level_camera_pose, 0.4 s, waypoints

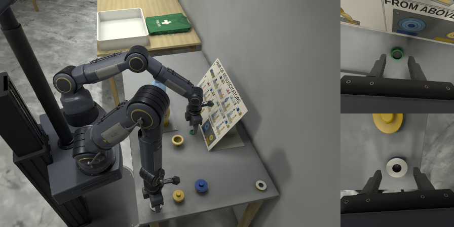R -72 983 445, 0 100 0, 27 0 -96, 68. L 110 987 850, 0 100 0, 27 0 -96, 47. Base. Camera 1749, -1 72 70, 100 1 0
R482746361500600500527500404068 L528747463500600500527500404047 B500500500

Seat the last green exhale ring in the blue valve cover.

L528753463
